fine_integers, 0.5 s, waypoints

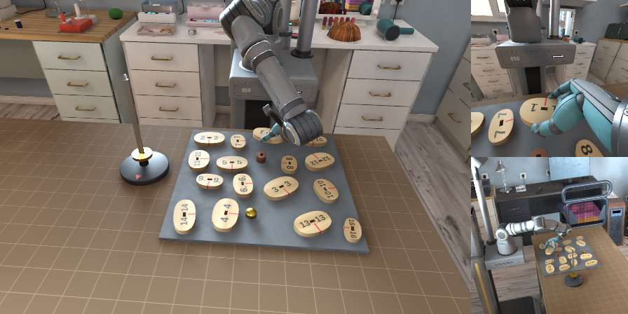R 372 30 61, -37 -58 -72, -84 54 0, 35, tips 13 6 104, 13 71 105, 5 37 56. Base. Camera 1108 -30 549, -79 -4 -62, -6 100 1
37242,2992,6084,11636,-21376,4711,3472,1303,633,10433,1281,7069,10546,532,3662,5639,0,0,0

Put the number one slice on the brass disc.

46098,-5183,12608,19856,-15949,8079,1967,1391,2303,10262,1408,5392,10354,533,3714,5324,0,-1,-2
